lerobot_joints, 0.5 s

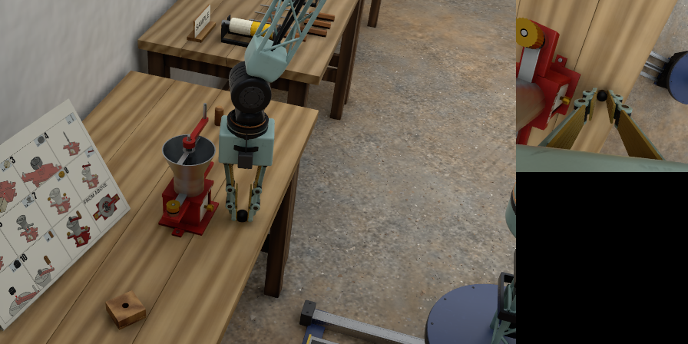R joints -23 58 98 0 24 -83, 773 309 28, 0 0 -100, -96 -27 0, 25. Torso joints 222. Camera 446 1470 1078, 20 -77 -61, -95 -29 6
{"j1.pos": -22.6, "j2.pos": 57.8, "j3.pos": 98.4, "j4.pos": 0.1, "j5.pos": 24.0, "j6.pos": -83.0, "grip.pos": 14, "t1.pos": 221.8}

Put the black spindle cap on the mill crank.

{"j1.pos": -22.6, "j2.pos": 51.3, "j3.pos": 99.2, "j4.pos": 0.1, "j5.pos": 29.7, "j6.pos": -82.9, "grip.pos": 9, "t1.pos": 221.9}
